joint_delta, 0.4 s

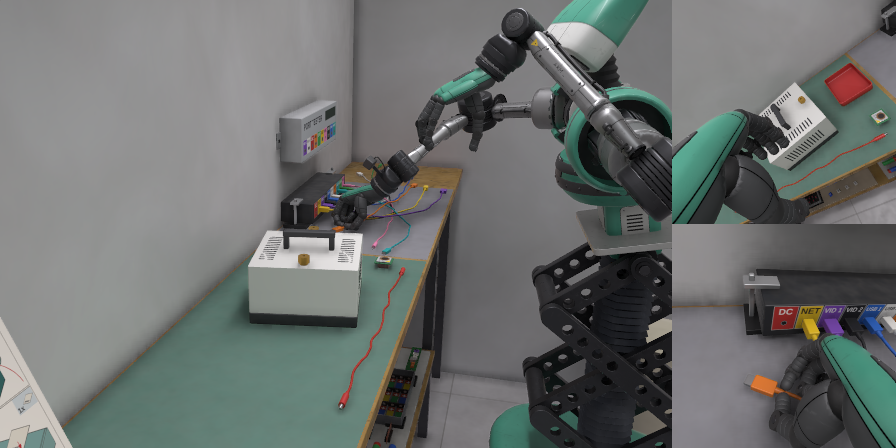R joints 95 33 -104 94 -144 61 -55, 635 -71 -4, 25 37 -90, 83 -56 0, 0, tips 18 37 106, 19 55 108, 6 43 74, -10 40 66, -21 39 60. L joints -31 85 87 131 94 -96 36, 373 332 308, 0 0 -100, -100 0 0, 61, tips 15 -9 125, 21 -85 126, 4 -85 125, -12 -86 122, -27 -87 110. Torso joints 189. Base. Camera 352 1554 538, 17 -94 -30, -98 -19 1

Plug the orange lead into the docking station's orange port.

R499499500499500499500500t500501500i500496500m500500500r500500500l500500500 L500501500499500500500501t500500500i500501500m500500500r500500500l500500500 B500500500
